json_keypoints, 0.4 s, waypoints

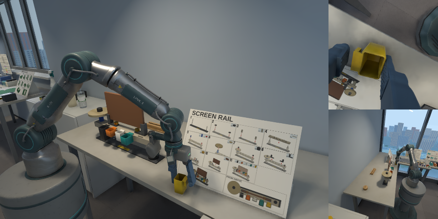R 425 -472 48, 0 0 -100, -42 91 0, 59. Base. Camera 5 -1028 588, 54 77 -34, 80 -59 -7
{"arm": {"points": [424.7, -472.1, 167.9, 441.3, -507.8, 47.9, 408.1, -436.0, 48.0]}, "base": [0.0, 0.0, 0.000]}

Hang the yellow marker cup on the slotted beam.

{"arm": {"points": [424.5, -472.0, 169.4, 437.8, -500.5, 49.4, 411.3, -443.2, 49.4]}}
